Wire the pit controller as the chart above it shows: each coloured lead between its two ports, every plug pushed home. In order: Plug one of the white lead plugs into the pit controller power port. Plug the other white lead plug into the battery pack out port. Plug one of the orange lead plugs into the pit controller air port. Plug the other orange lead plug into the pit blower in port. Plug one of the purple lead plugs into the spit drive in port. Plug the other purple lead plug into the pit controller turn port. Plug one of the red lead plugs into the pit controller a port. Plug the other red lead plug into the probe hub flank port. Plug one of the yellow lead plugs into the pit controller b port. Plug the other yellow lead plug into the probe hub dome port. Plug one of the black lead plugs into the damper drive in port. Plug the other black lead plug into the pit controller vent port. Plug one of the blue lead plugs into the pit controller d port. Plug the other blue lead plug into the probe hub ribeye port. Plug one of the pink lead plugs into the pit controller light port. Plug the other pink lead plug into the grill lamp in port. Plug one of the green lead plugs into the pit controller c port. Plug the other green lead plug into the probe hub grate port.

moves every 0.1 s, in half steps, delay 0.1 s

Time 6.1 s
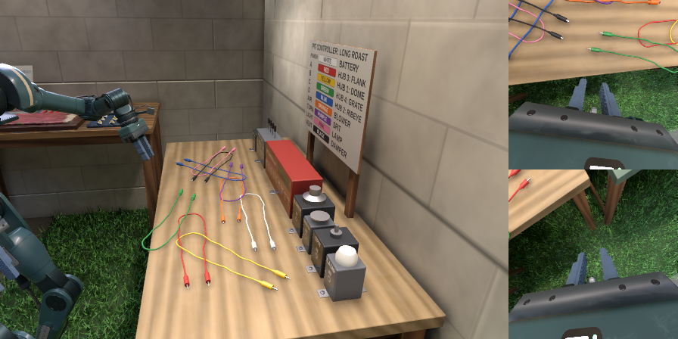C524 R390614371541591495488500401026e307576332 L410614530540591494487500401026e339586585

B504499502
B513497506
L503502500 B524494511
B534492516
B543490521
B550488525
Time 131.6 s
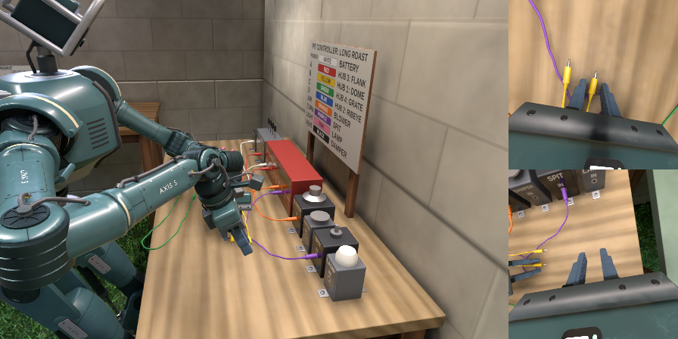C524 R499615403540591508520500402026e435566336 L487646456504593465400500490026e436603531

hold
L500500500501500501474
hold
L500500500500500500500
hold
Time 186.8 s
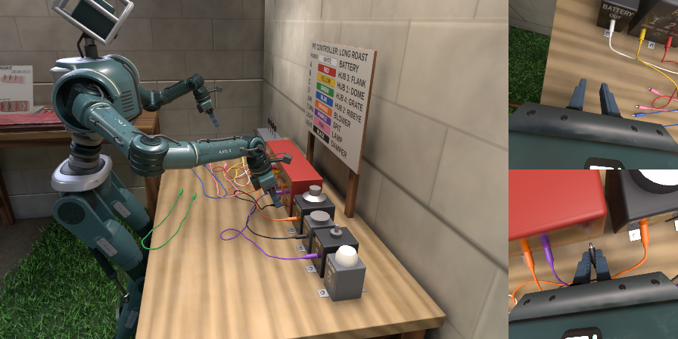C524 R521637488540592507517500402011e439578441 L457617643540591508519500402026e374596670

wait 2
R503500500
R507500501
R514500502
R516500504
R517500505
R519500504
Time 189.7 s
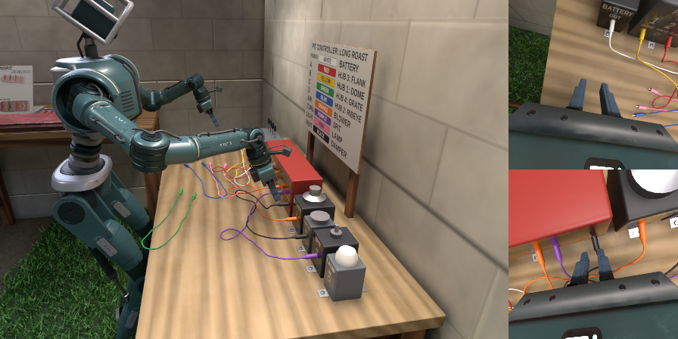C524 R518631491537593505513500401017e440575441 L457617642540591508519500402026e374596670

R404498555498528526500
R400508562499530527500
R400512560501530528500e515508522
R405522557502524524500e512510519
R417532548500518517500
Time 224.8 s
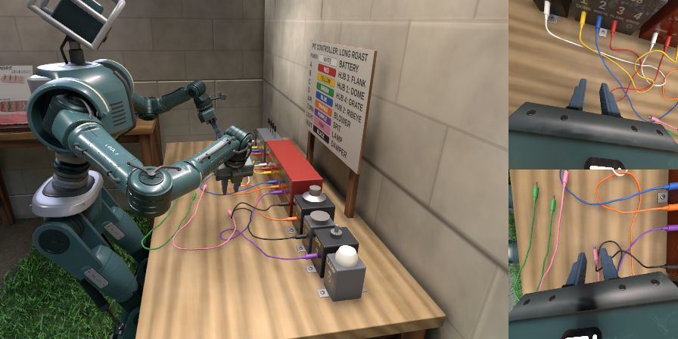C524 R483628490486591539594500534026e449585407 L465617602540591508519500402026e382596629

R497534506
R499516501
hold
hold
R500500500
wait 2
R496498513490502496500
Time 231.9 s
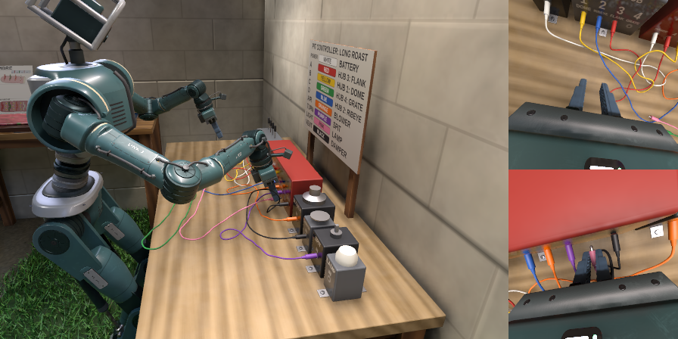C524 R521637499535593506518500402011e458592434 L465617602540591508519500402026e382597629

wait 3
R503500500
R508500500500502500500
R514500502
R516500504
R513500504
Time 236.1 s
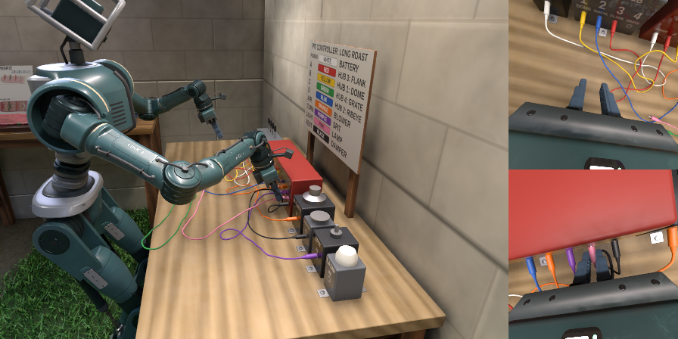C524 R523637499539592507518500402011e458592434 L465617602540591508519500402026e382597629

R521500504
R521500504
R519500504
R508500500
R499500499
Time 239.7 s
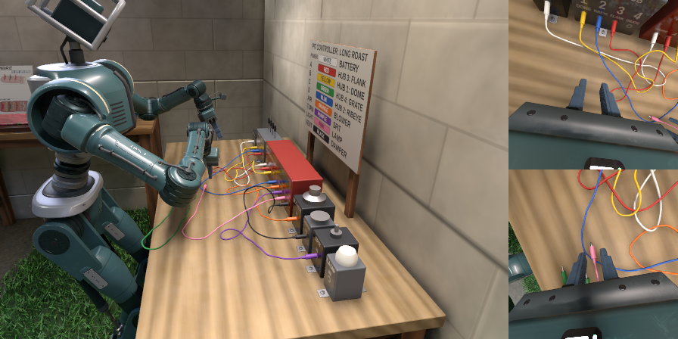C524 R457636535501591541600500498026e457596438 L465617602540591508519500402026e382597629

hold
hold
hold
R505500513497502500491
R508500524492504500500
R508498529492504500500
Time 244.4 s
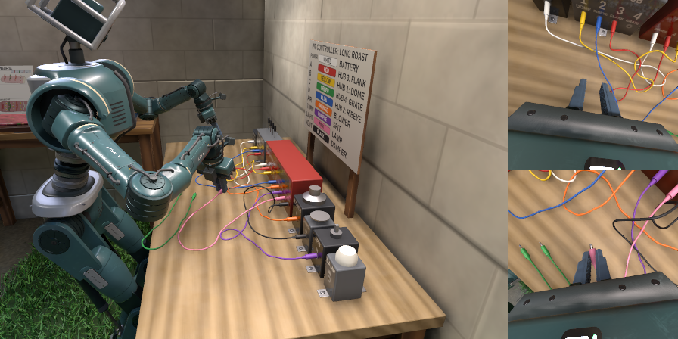C524 R478630495516593534590500457010e448587407 L465617602540591508519500402026e381596629

R557500402500532500500
R555500404500532500500
R552502404501532499500
R554500405501532499500
R554500405500532500500
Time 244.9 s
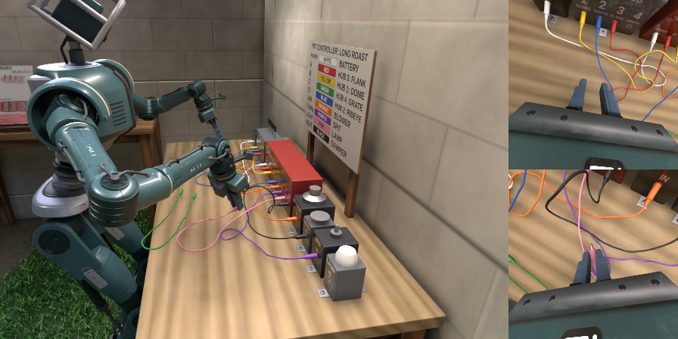C524 R492630468525592529574500433010e436581392 L465617602540591508519500402026e381596629

R555500404499532499500
R555502404500530497500
R554500402500530497500
R555500404501530499500
R557500402501530499500e494482492
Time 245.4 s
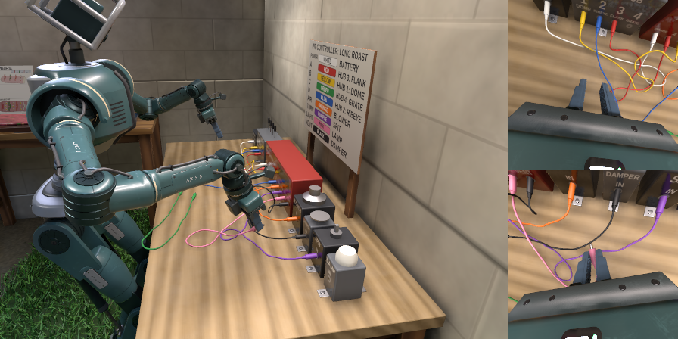C524 R506630442534592520552500415010e429576386 L465617602540591508519500402026e382596629

R558500401499528499500
R558498401499526499500
R557500402500524497500
R558500401500522497500
R559504405499520499500
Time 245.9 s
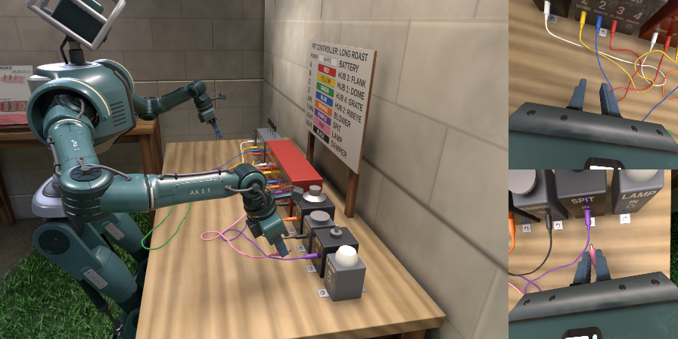C524 R521630415539591512530500404010e429574385 L465617602540591508519500402026e382596629

R563520427500518500500
R562536454500514500500
R550536482
R535524498
R517512502
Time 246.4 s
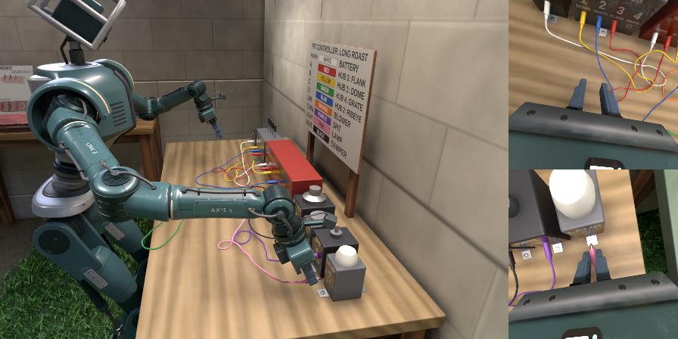C524 R536636401539592508518501402010e439578393 L465617602540591508519500402026e382596629

R506504503499500499500
hold
hold
hold
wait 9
R504500501499500507500
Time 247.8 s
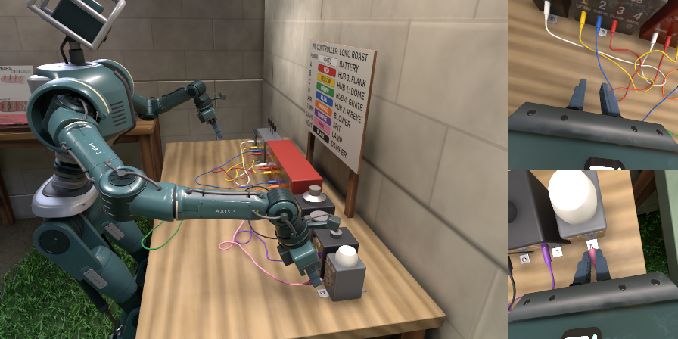C524 R537637402540591507518500402010e441579395 L465617602540591508519500402026e382596629

R511498502498500511500
R516496507
R517498505
R516500504
R517500502500500500500
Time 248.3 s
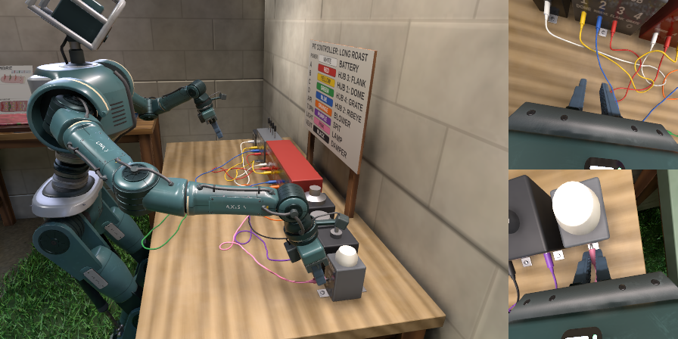C524 R540636403535593506518500402010e447579401 L464617602540591508519500402026e382596629

R521500504
R524500504
hold
hold
R506500500
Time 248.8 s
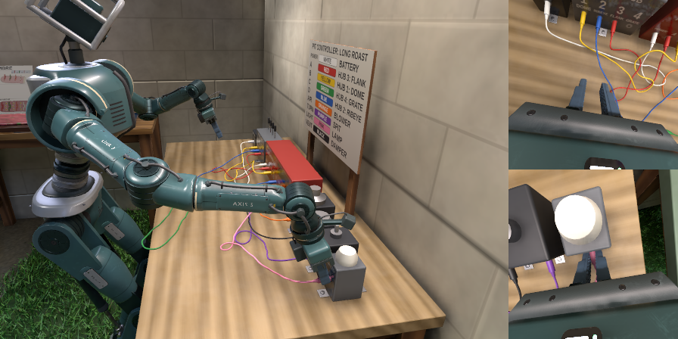C524 R542637403533594506518500402010e450579405 L464617602540591508519500402026e382596629

R499500499
R496500499
hold
hold
R500500500
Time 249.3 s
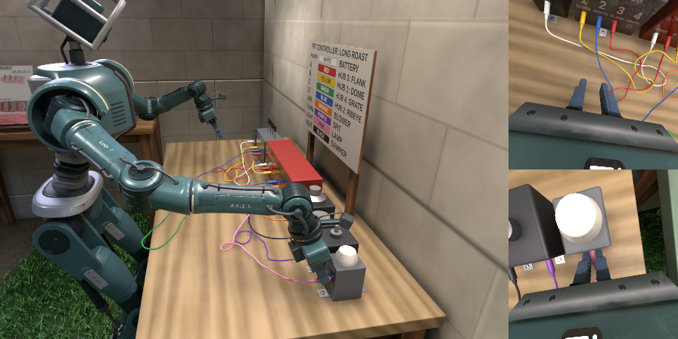C524 R542637403535593506518500402010e448579403 L465617602540591508519500402026e382596629

R503500500501500501516
hold
R501500501500500500500
hold
R499498499
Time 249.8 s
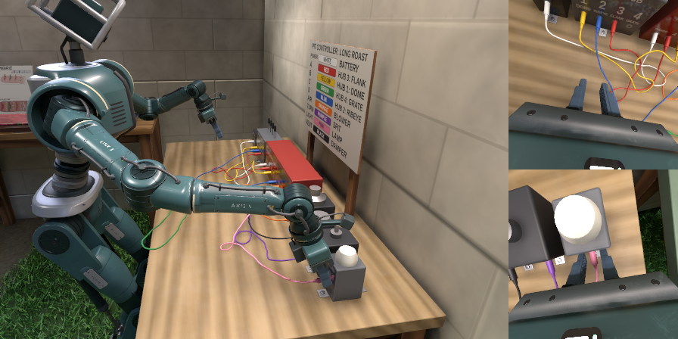C524 R542637403535593507518501402026e448579403 L465617602540591508519500402026e382596629

R489486498
R476472502500498500500
R457462522500492500500
R438462549500484500500e449482443
R427476571500478500500e448482448
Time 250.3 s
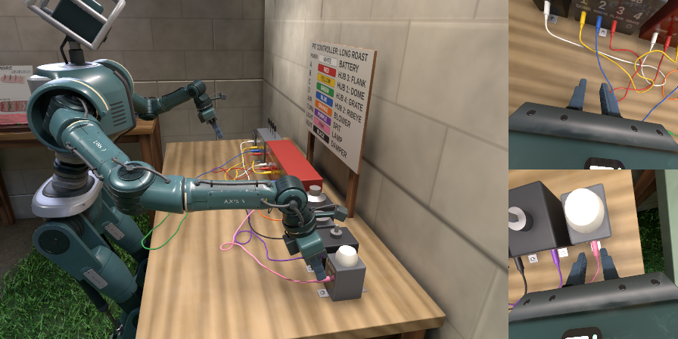C524 R537631405535593507520500402026e443578397 L465617602540591508519500402026e382596629

R425494586500474500500
R426502593503472500500
R426502593503468500500
R426502593503466500500
R428502591501466499500
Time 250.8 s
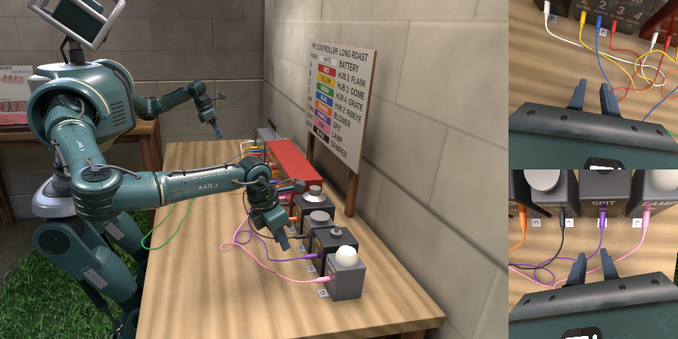C524 R516628429533593517546500411026e431575386 L465617602540591508519500402026e382596629

R431502591501464499500
R430502588501462501500
R429502590501462501500
R429502590503462500500
R430502588503462500500e513506510
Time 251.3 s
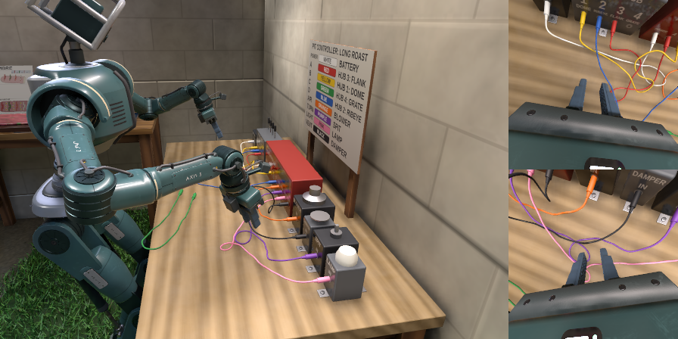C524 R500629451527593526570500429026e430576386 L465617602540591508519500402026e382596629

R432500590503464500500
R432500590501464499500
R432502590501464499500
R432502590501464501500
R432500590501466501500
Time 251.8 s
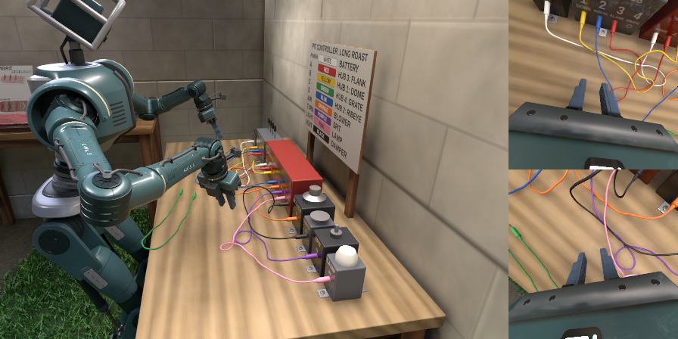C524 R481629475518592535590499456026e435580391 L465617602540591508519500402026e382596629

R431500591503468500500
R429500593503470500500
R429500593501472499500
R429504593500474500500
R433516585501478501500e535530577
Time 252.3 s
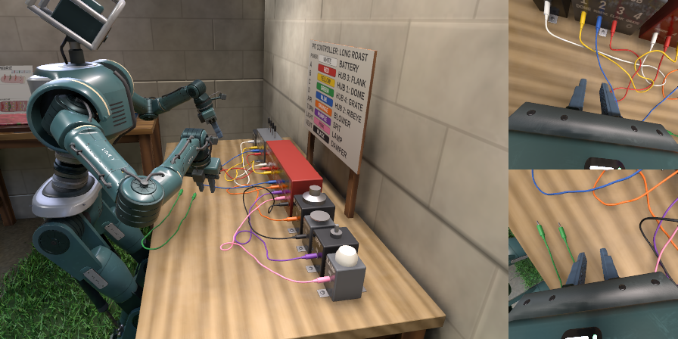C524 R463630500507592540599500484026e445589405 L465617602540591508519500402026e382596629

R441528574501484501500
R459528552
R475522529
R489512512
hold
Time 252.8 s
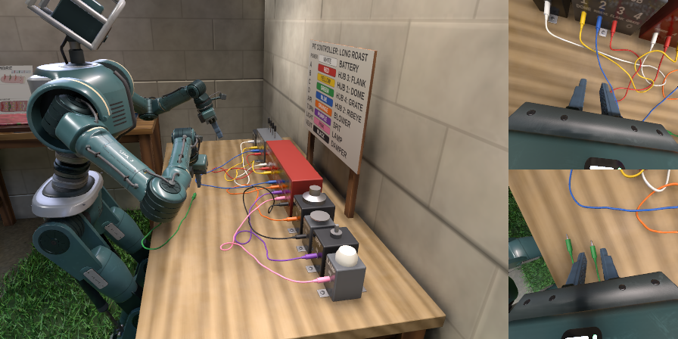C524 R450635517501591540600500496026e451596421 L465617602540591508519500402026e382596629

hold
R500500500
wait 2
R500510500
R501520501
R503528500501502499500
R500532500
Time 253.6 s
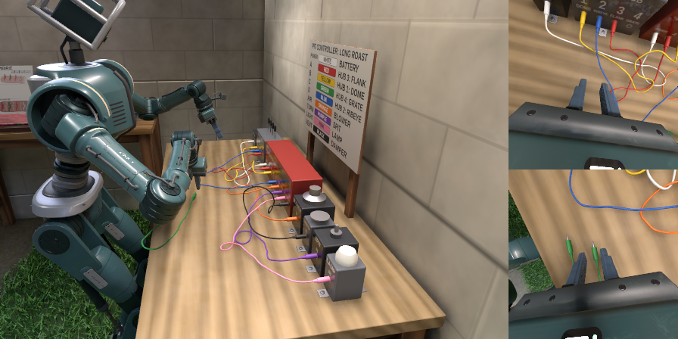C524 R450639518502591541600500496026e450598421 L465617602540591508519500402026e382596629

R500532500
R501528501
R500522500
R500514500
hold
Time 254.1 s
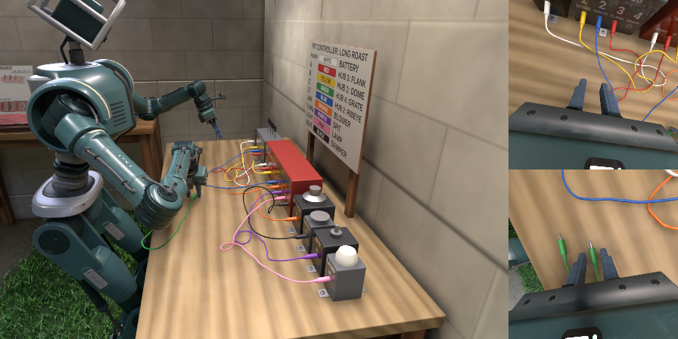C524 R450646518502591541600500495026e448601420 L465617602540591508519500402026e382596629

hold
R500500500500500500474
hold
hold
hold
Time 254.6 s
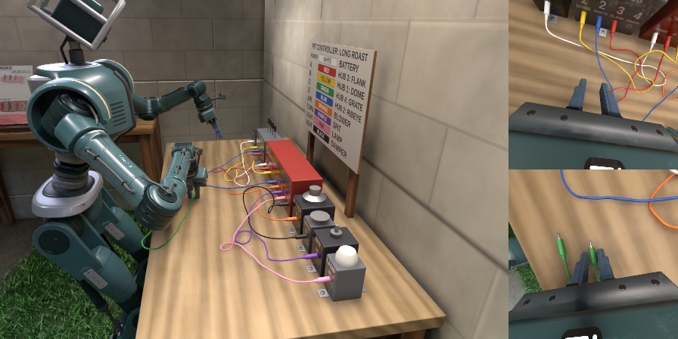C524 R450646518502591541600500495011e448601420 L465617602540591508519500402026e382596629

hold
hold
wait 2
R500484500
R500464500500502500500
R503438500500512500500
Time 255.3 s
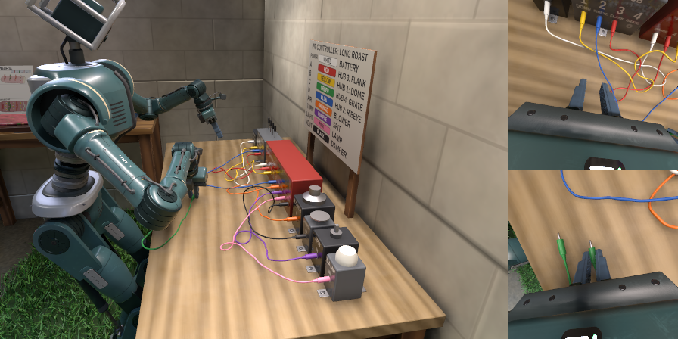C524 R450645518502591541600500495010e448601420 L465617602540591508519500402026e382596629

R509424503499524501500
R533438512499538501500
R557466524500548500500
R573486528500552500500
R576496527500554500500
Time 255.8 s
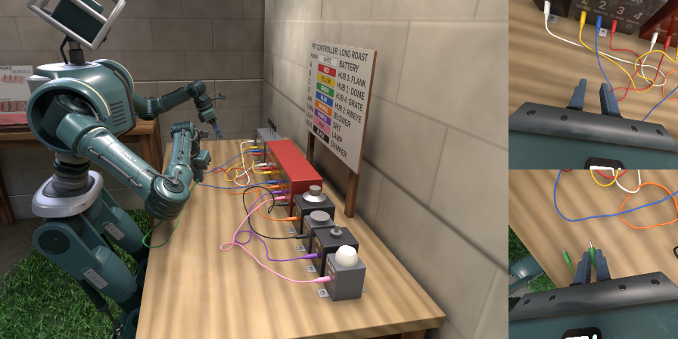C524 R456630520513591539595500469010e453597426 L465617602540591508519500402026e382596629

R576500527500554500500
R574500529499554499500
R574498529499554499500
R574498529501554499500e512494560
R574500529501552499500e512490560
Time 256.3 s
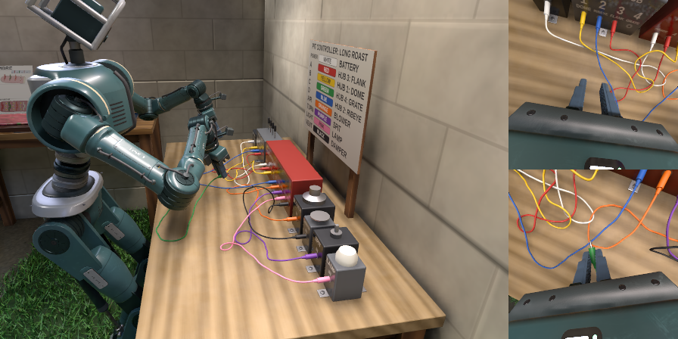C524 R477630528530592527568500427010e456598440 L465617602540591508519500402026e382596629

R576500530500550500500
R580500532500546500500
R583506532500544500500
R579522527501534499500
R570536522501524499500
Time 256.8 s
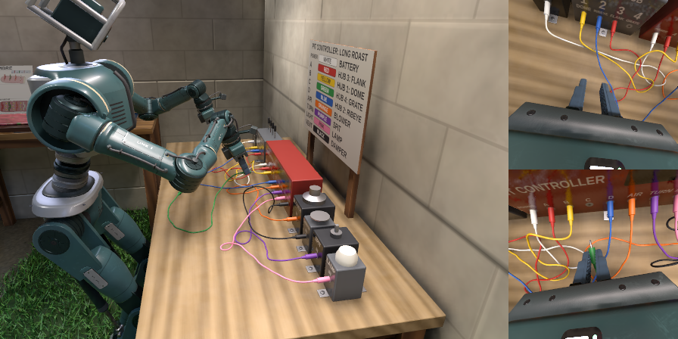C524 R498630535538592511529500404010e458595458 L465617602540591508519500402026e382597629

R553534514
R536522509
R517512502
R506504500
hold
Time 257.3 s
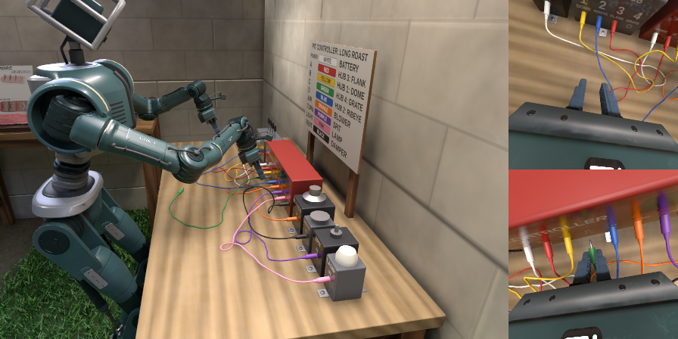C524 R510637539540591508518500402010e457594466 L465617602540591508519500402026e382597629

R500500500
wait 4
R499500501
hold
hold
hold
R507502501500502500500
R514502502
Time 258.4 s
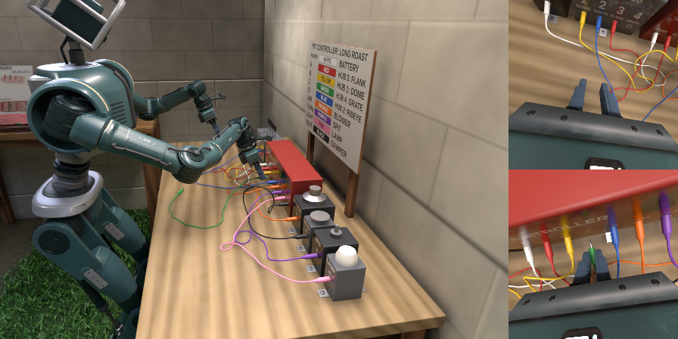C524 R510637539540591508519500402010e457594467 L465617602540591508519500402026e382597629

R517500502
R517498502
R521498504
R523498505
R526500505
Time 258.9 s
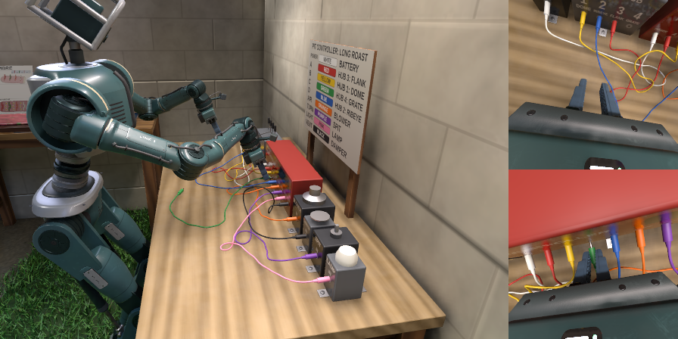C524 R514637539540592507518500402010e458592469 L464617602540591508519500402026e382596629

R524500506
R523500505
hold
R503500503
R494500500
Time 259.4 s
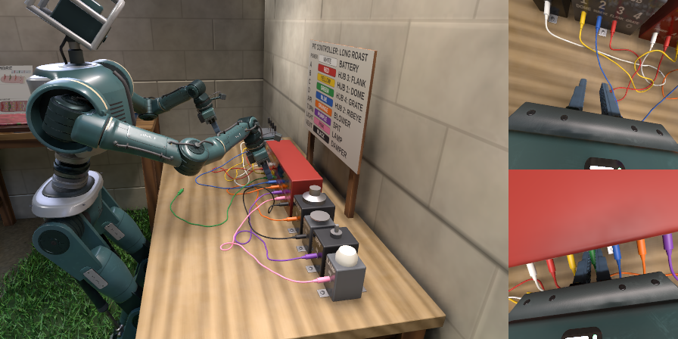C524 R517637540538592507518500402010e458590472 L464617602540591508519500402026e382597629

R493500499
hold
hold
hold
R499500501
